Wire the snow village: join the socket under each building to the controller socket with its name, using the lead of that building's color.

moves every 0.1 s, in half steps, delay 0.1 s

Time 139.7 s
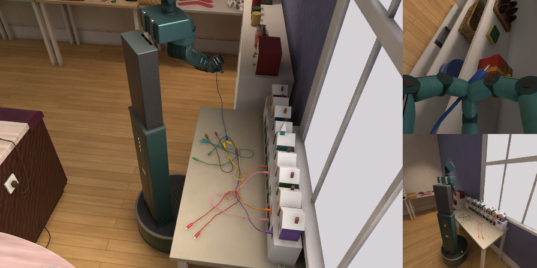C542 R540792750536553577590458487001t500490638i505503634m491505638e511725649

R500418485483504507500
R499398477482508510500t500511492i491495493m513492489
R499386471487512506500t500512491i490494492m514492488
R500384468494516502500
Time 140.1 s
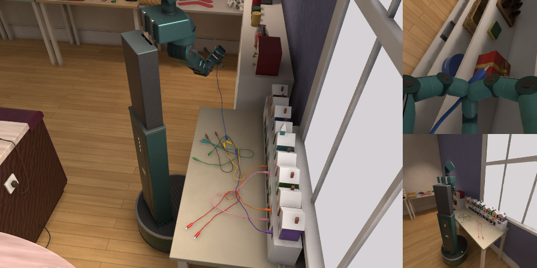C542 R539774746535563569592462489001t500490638i505503634m491505638e508731644

R500388460500522500500
R501394449500528500500
R503418424500530500500
R506446400500528500500
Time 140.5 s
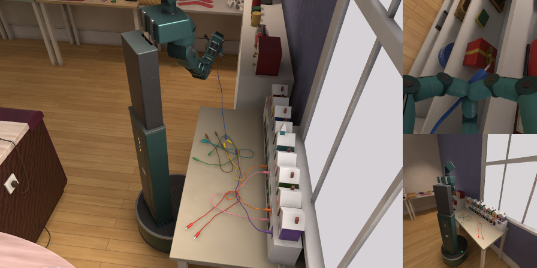C542 R540754739544564563589462477001t500490638i505503634m491505638e506734642

R509472384500524500500
R511482381500522500500
R511496381500520500500
R511506381500520500500
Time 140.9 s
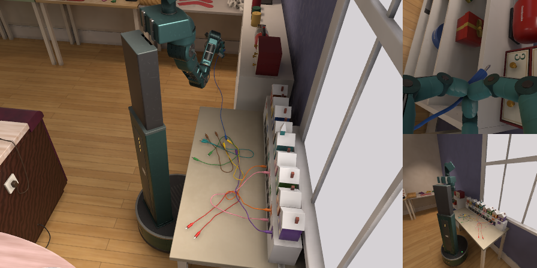C542 R541746717554564554584462462001t500490638i505503634m491505638e503743631

R513518383500520500500
R514526384500520500500
R516536386498520501500
R519540387498518501500
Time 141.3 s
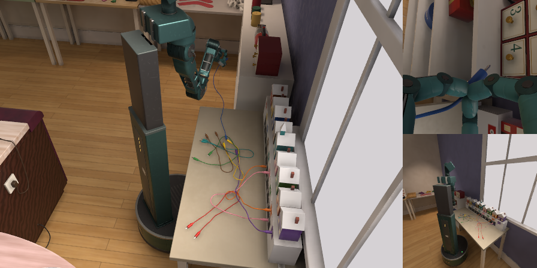C542 R544749692561564547578462450001t500490638i505503634m491505638e499751615

R522546390496518501500t500510492i491495493m513492489
R523552394495518506500t500510493i492496494m512493490
R525558400494516508500t500509493i493496495m511494491
R528564403493516513500
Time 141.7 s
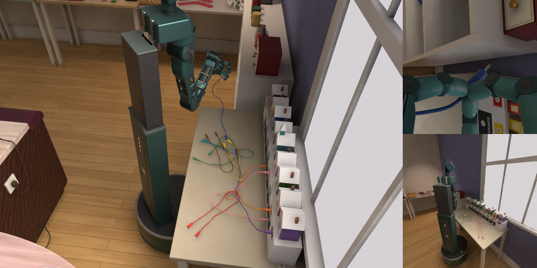C542 R548758669565566538572463441001t500490638i505503634m491505638e492756598

R531568406493516513500
R532572408492516513500
R533574412492516515500
R534576414492516515500
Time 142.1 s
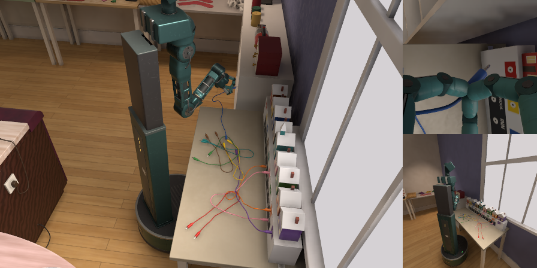C542 R555774647562574527568467435001t500490638i505503634m491505638e483758587

R535578418494516514500
R538580421494516514500t500510493i492495494m512493490
R547582429497524509500t500511492i491495493m513492489
R558582438497532503500t500512491i490494492m515492488
